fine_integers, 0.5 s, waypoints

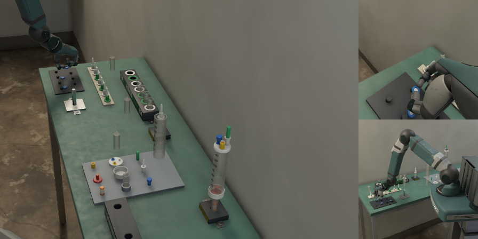R 500 -323 34, 13 11 -98, 62 -79 0, 5, tips 18 32 106, 18 60 108, 6 44 68. Base. Camera -1209 -820 980, 83 2 -56, 6 -100 6
50027,-32331,3434,-29039,-10015,-2522,454,1823,3222,10636,1845,5975,10849,646,4376,6765,0,0,0

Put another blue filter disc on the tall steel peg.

38812,-36480,7328,-30103,-6951,-2643,51,1807,3570,10449,1875,5420,10544,647,4473,6421,19,0,1
